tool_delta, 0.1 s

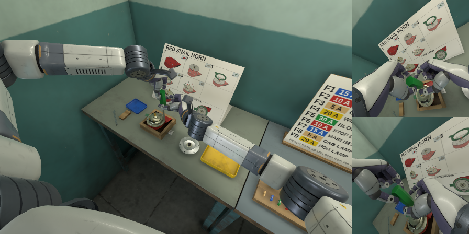R -50 481 519, -87 31 39, 41 0 91, 23, tips 15 21 125, 15 73 125, 6 44 74, -10 40 66, -21 39 59. L -60 439 520, 0 100 0, -36 0 -93, 11, tips 15 -29 124, 15 -64 126, 7 -45 63, -10 -43 56, -22 -41 51. Base. Head 24 48. Camera 645, 0 74 67, 100 0 0

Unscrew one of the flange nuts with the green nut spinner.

R500500500500500500501t500500500i500500500m500500499r500500500l499500500 L502500500500500448489t501487496i502513496m500500500r500500500l501501501 B500500500 E499500
